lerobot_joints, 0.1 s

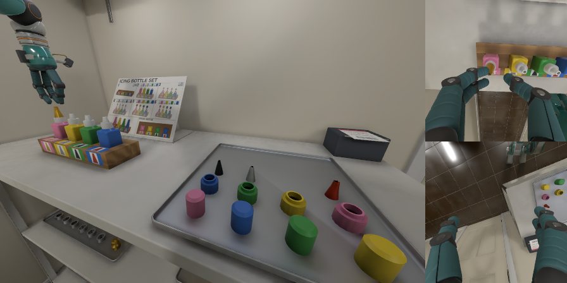R joints -16 141 45 87 -44 96 117, 398 -316 368, 0 0 -100, 0 100 0, 126, tips 0 -75 146, 12 74 147, -12 74 147. L joints 56 115 -73 54 -56 84 -118, 235 775 180, 2 0 -100, 31 -95 1, 25, tips 0 22 146, 12 -20 146, -12 -20 146. Torso joints 474. Base. Head 39 20. Camera 180 59 207, 73 59 -34, 63 -78 0
{"right_j1.pos": -15.7, "right_j2.pos": 141.4, "right_j3.pos": 44.6, "right_j4.pos": 87.0, "right_j5.pos": -44.1, "right_j6.pos": 96.4, "right_j7.pos": 117.2, "right_grip.pos": 100, "right_thumb_x.pos": 0.0, "right_thumb_y.pos": -74.9, "right_thumb_z.pos": 145.6, "right_index_x.pos": 11.5, "right_index_y.pos": 73.7, "right_index_z.pos": 146.7, "right_middle_x.pos": -11.5, "right_middle_y.pos": 73.7, "right_middle_z.pos": 146.7, "left_j1.pos": 55.6, "left_j2.pos": 115.4, "left_j3.pos": -72.7, "left_j4.pos": 54.0, "left_j5.pos": -55.7, "left_j6.pos": 83.7, "left_j7.pos": -118.0, "left_grip.pos": 19, "left_thumb_x.pos": 0.0, "left_thumb_y.pos": 21.8, "left_thumb_z.pos": 145.7, "left_index_x.pos": 11.5, "left_index_y.pos": -19.8, "left_index_z.pos": 146.1, "left_middle_x.pos": -11.5, "left_middle_y.pos": -19.9, "left_middle_z.pos": 146.2, "t1.pos": 474.1, "forward.pos": 0.0, "left.pos": 0.0, "turn_left.pos": 0.0, "pan.pos": 38.9, "tilt.pos": 20.0}

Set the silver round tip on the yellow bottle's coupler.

{"right_j1.pos": -15.6, "right_j2.pos": 141.4, "right_j3.pos": 44.6, "right_j4.pos": 87.0, "right_j5.pos": -44.1, "right_j6.pos": 96.4, "right_j7.pos": 117.2, "right_grip.pos": 100, "right_thumb_x.pos": 0.0, "right_thumb_y.pos": -74.9, "right_thumb_z.pos": 145.6, "right_index_x.pos": 11.5, "right_index_y.pos": 73.6, "right_index_z.pos": 146.8, "right_middle_x.pos": -11.5, "right_middle_y.pos": 73.6, "right_middle_z.pos": 146.8, "left_j1.pos": 58.6, "left_j2.pos": 120.2, "left_j3.pos": -70.7, "left_j4.pos": 66.8, "left_j5.pos": -58.2, "left_j6.pos": 83.4, "left_j7.pos": -108.7, "left_grip.pos": 20, "left_thumb_x.pos": 0.0, "left_thumb_y.pos": 21.9, "left_thumb_z.pos": 145.7, "left_index_x.pos": 11.5, "left_index_y.pos": -20.0, "left_index_z.pos": 146.1, "left_middle_x.pos": -11.5, "left_middle_y.pos": -20.9, "left_middle_z.pos": 147.2, "t1.pos": 473.9, "forward.pos": -0.1, "left.pos": 0.1, "turn_left.pos": 0.0, "pan.pos": 38.9, "tilt.pos": 20.0}
